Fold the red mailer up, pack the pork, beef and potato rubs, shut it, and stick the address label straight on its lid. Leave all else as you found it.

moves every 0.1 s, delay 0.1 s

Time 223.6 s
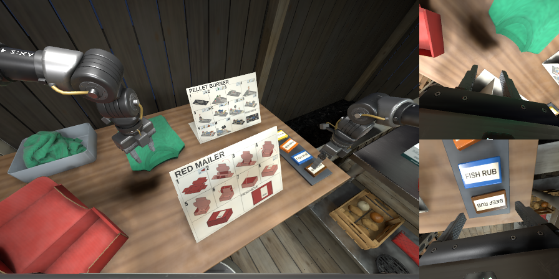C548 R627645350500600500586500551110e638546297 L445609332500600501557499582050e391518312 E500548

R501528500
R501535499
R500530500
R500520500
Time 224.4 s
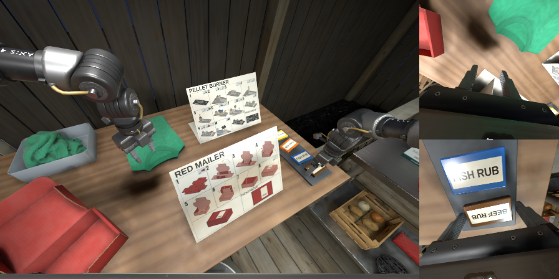C548 R628660350500600500586500551110e635555300 L445609332500600501557499582050e391518312 E500548

hold
hold
hold
hold
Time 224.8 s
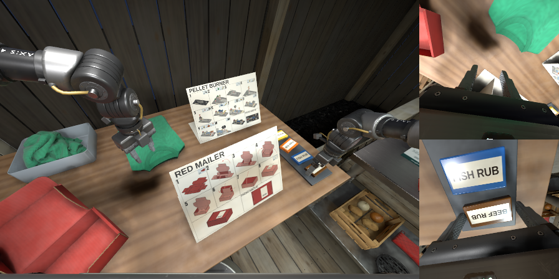C548 R628660350500600500586500551110e635555300 L445609332500600501557499582050e391518312 E500548

R499499499
R500499499
hold
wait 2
R500500500500500500479
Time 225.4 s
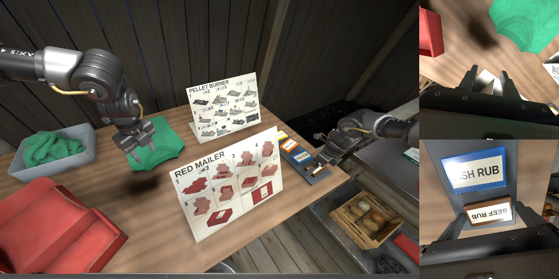C548 R628660350500600500586500551110e636555300 L445609332500600501557499582050e391518312 E500548

hold
hold
hold
hold
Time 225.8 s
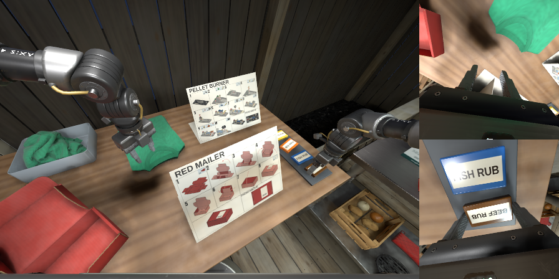C548 R628660350500600500586500551095e636555300 L445609332500600501557499582050e391518312 E500548

hold
R500489499500500500492
R500469499e506478495
R500452500
R499444500
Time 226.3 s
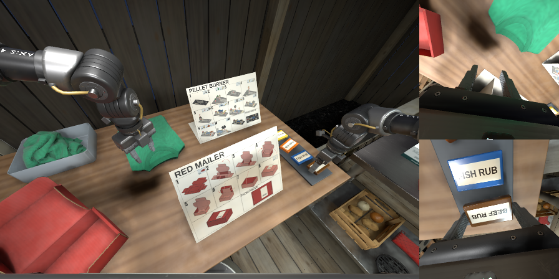C548 R628652350500600501586500551094e637552298 L445610332500600501557499582050e391518312 E500548

R497443500
R495444502
R491446504
R489448505e494471500
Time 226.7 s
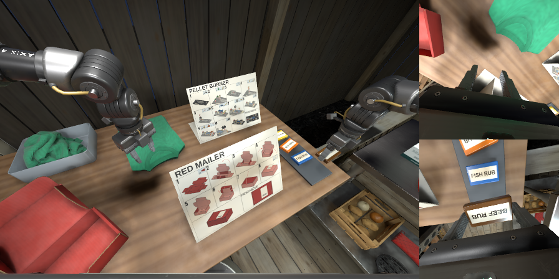C548 R627629351500600501586500551094e639540295 L445610332500600501557499582050e391518312 E500548

R488450505e491469502
R488450505e488466502
R487451505e485463502
R488454505e484465501
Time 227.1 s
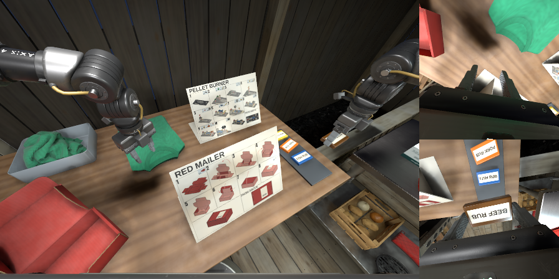C548 R622608353500600500586500551094e636527295 L445610332500600501557499582050e391518312 E500548

R491462504e487473501
R495476502
R498489501
hold
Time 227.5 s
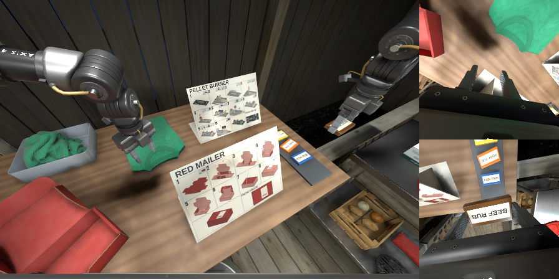C548 R619594354500600500586500551094e631515295 L445610332500600501557499582050e392518312 E500548

hold
hold
hold
R499499500500501500500
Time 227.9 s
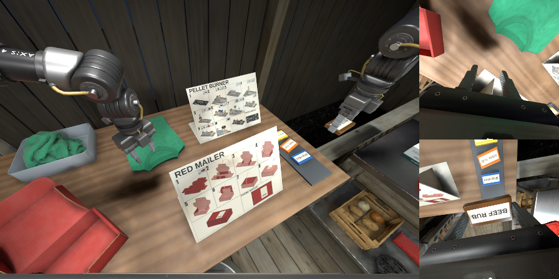C548 R618594354500600500586500551094e631515295 L445610332500600501557499582050e391518312 E500548

B500500504
R500500500 B500500513
B500500523
L498500500 B500500532
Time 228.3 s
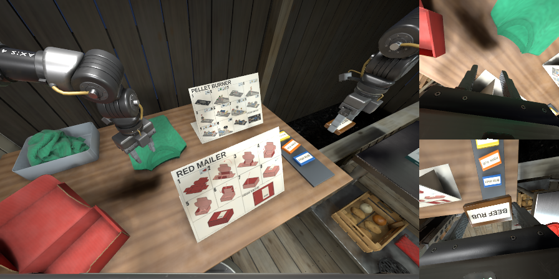C548 R618594354500600500586500551094e630515295 L445610332500600501557499582050e391518312 E500548

R497499500 B500500541
B500500549
R498499500500499500500 L498500499 B500500557
B500500563
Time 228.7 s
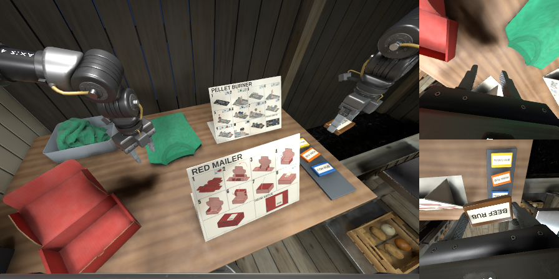C548 R618594354500600500586500551094e631515295 L445610332500600501557499582050e391518312 E500548

R499499500 B500500568
B500500571
R499499500 B500500576
R499499500 B500500580
